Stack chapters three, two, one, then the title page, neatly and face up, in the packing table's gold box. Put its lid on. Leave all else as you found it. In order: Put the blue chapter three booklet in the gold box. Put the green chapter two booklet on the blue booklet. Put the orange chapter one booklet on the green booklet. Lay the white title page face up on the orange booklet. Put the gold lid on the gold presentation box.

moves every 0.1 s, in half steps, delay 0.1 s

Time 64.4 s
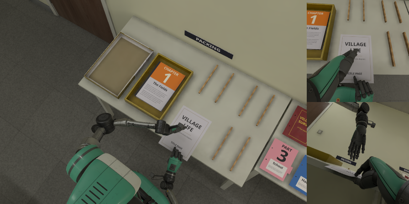C568 R496969359517543589530412537000t515538625i517554626m506543574r490540566l479539560e512929240 L502939369536575444484446417030t556396575i527355595m504346602r482356598l460378585e398911384

Rt499507499i500494498 L438470576483468492500
L439470574482468491500
R500498500t500506498 L440470577482470491500e429480506
R502490504502502501500t501511496i502490497m500500498r500500498l500500498 L452474581485474493500e445476505
R507476511503504505500t501513496i502489496m500500497r500500497 L465478587487482495500
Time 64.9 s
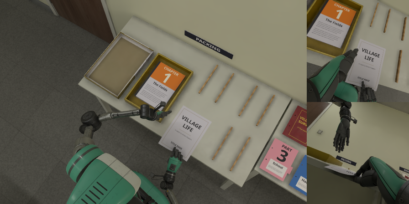C568 R496969359517543589530412537000t515539625i517552626m506543574r490540566l479539559e512929240 L486930392560561447503433426031t556396575i527355595m505346602r482356598l460378585e375907387

R512456520505506509500m500500497r500500497l501500497e509494507 L483484586490492497500
R519436530507508511500m500500497r500500497 L498490580494502498500
R525420540505506509500m500500497r500500497l501501498 L510496559498506499500
R527410547504504508500t501511496m500500497r500500497l500500498 L510498536500506500500
R530406549m500500497r500500497l500500498 L505500514
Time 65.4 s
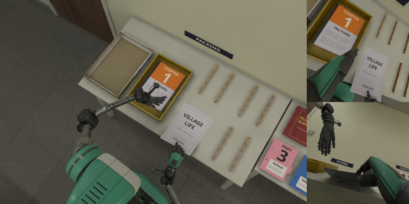C568 R501953367518540590539413531000t515541625i517553626m506543569r490540561l479540555e515927243 L484927411563556445504428431031t556396575i527355595m505346602r482356598l460378585e378905389

R530406549m500500497l500500498
R532408550m500500497r500501497l500501498e522480530 L500500500
R532410553m500500497l500501498e523478536
R535410556m500501498e521478542
R537414557m500501498r500501499l500501499e520476543
